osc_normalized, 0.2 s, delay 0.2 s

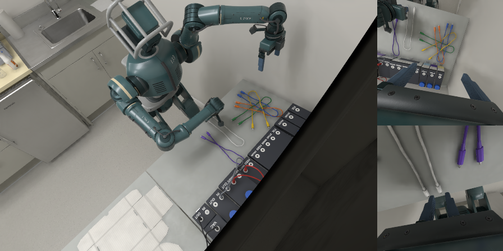R 295 68 53, -43 2 -90, -6 -100 1, 25. L 478 322 372, 0 0 -100, 0 100 0, 110. Base. Camera 842 -365 1039, -50 27 -82, 69 70 -19

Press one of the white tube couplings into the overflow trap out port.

[-0.018, 0.004, -0.095, -0.007, 0.012, 0.036, 0.54, 0.000, 0.000, 0.000, 0.000, 0.000, 0.000, -1.00, 0.000, 0.000, 0.000]
